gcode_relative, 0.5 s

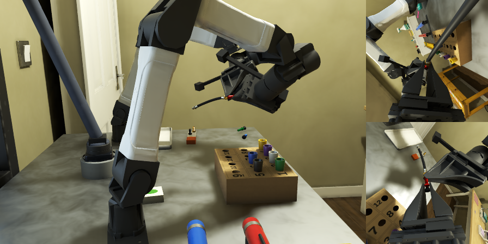R 367 -37 193, -6 87 -49, 51 45 74, 13. L 358 -6 188, -25 -91 -32, 55 14 -83, 11. Camera 65 -876 340, 18 95 -24, 98 -19 -3

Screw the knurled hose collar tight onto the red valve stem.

T1 G91 G1 X0.3 Y-0.1 Z-0.5 A-0.2 B0.0 C-0.1 S2.4
T2 G91 G1 X-2.8 Y-1.3 Z1.9 A21.8 B-34.7 C-0.3 S7.7
